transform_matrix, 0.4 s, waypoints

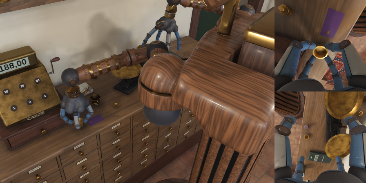R 516 -365 264, 8 14 -99, 77 -64 -3, 195, tips 0 -110 179, 109 0 179, 0 109 179, -109 0 179. L 581 243 47, 4 -1 -100, -61 -79 -1, 48, tips 0 34 178, 33 0 178, 0 -34 178, -34 0 178. Base. Camera -232 742 973, 50 -60 -62, -75 -66 2
right matrix: 0.639 0.765 0.083 0.516 0.752 -0.643 0.142 -0.365 0.162 -0.028 -0.986 0.264; gripper: 0.195; thumb: 0.000 -0.110 0.179; index: 0.109 0.000 0.179; middle: 0.000 0.109 0.179; ring: -0.109 0.000 0.179
left matrix: 0.793 -0.609 0.037 0.581 -0.608 -0.793 -0.015 0.243 0.039 -0.011 -0.999 0.047; gripper: 0.048; thumb: 0.000 0.034 0.178; index: 0.033 0.000 0.178; middle: 0.000 -0.034 0.178; ring: -0.034 0.000 0.178
base: 0.000 0.000 0.000

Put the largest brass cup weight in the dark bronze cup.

right matrix: 0.639 0.765 0.085 0.515 0.752 -0.644 0.142 -0.365 0.163 -0.027 -0.986 0.264
left matrix: 0.784 -0.604 0.146 0.574 -0.606 -0.795 -0.032 0.204 0.136 -0.063 -0.989 0.102; gripper: 0.033; thumb: 0.000 0.025 0.175; index: 0.020 0.000 0.172; middle: 0.000 -0.020 0.172; ring: -0.020 0.000 0.172
